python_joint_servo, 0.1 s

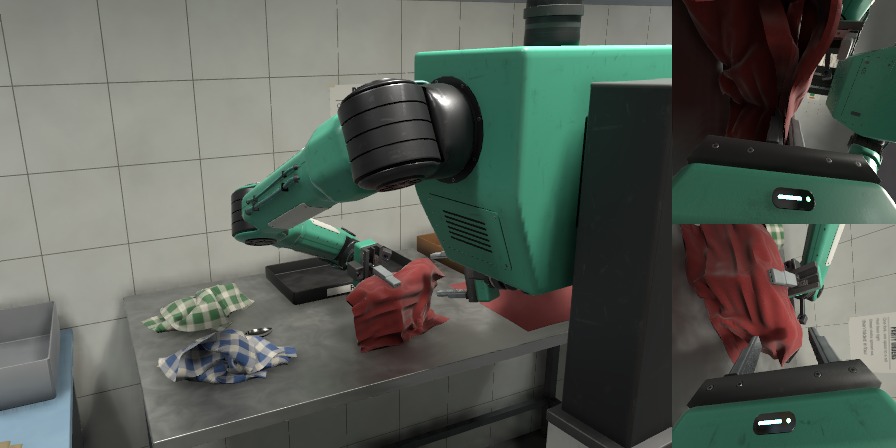R joints 63 33 -135 135 -42 -98 24, 383 -94 132, 91 30 -27, 27 2 96, 70. L joints 65 8 -102 60 143 -110 -35, 421 0 113, -98 -7 -17, -17 5 98, 5. Torso joints 781. Base. Camera -508 642 567, 85 -46 -27, -48 -87 -3
right.servo_j([1.098, 0.580, -2.348, 2.360, -0.739, -1.713, 0.424])
right.gripper.move(0.070)
left.servo_j([1.136, 0.141, -1.778, 1.046, 2.494, -1.927, -0.606])
left.gripper.move(0.005)
torso.move(0.781)
base.move(0.000, 0.000, 0.000)

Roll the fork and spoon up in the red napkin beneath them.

right.servo_j([0.965, 0.600, -2.332, 2.205, -1.065, -1.700, 0.397])
left.servo_j([1.136, 0.141, -1.778, 1.046, 2.494, -1.928, -0.608])
left.gripper.move(0.004)
